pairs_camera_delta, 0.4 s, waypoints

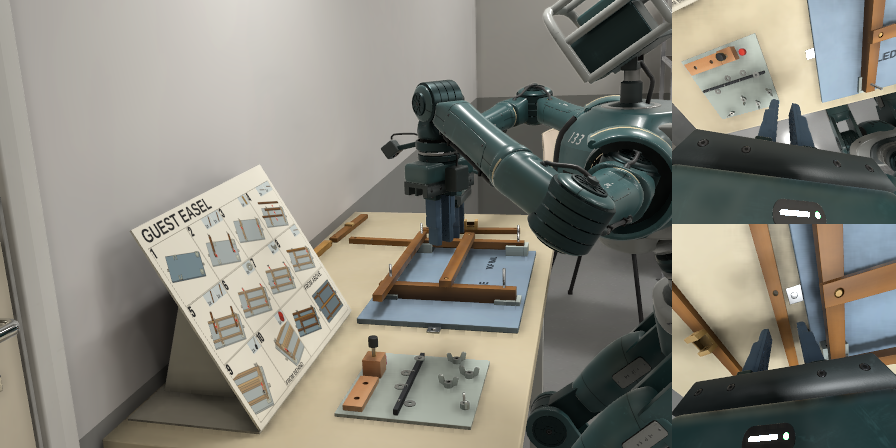R 278 14 1833, 7 96 26, -35 27 -90, 36. L 164 18 1251, 6 97 25, 73 -21 64, 16. Base. Camera 1323, -6 -96 -26

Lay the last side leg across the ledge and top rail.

R: position x=+2 y=+28 z=+8 rotation rx=-0.7 ry=-0.1 rz=+0.3 | L: position x=+0 y=+0 z=+0 | base forward=+0 left=+0 turn_left=+0.0
